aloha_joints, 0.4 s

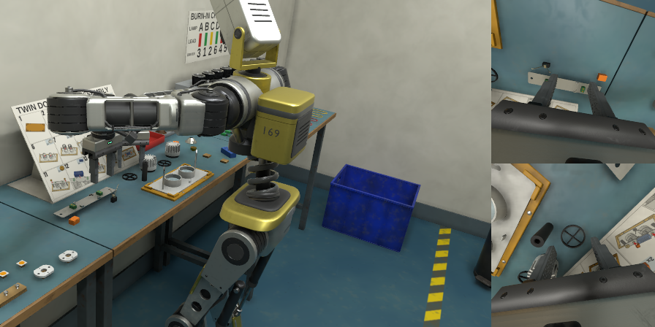R joints 66 20 -81 83 -112 87 -77, 464 -56 54, 0 0 -100, 64 77 1, 62. L joints 91 50 -104 118 -96 78 -113, 380 186 122, 1 0 -100, 2 100 0, 54. Torso joints 441. Base. Camera -421 1150 713, 33 -86 -38, -90 -41 13
[1.588, 0.881, -1.818, 2.057, -1.678, 1.355, -1.978, 0.49, 1.157, 0.342, -1.422, 1.455, -1.959, 1.525, -1.351, 0.56, 0.441, 0.000, 0.000, 0.000]

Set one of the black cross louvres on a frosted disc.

[1.588, 0.881, -1.818, 2.057, -1.678, 1.355, -1.979, 0.49, 1.106, 0.322, -1.456, 1.389, -2.000, 1.451, -1.376, 0.56, 0.441, 0.000, 0.000, 0.000]
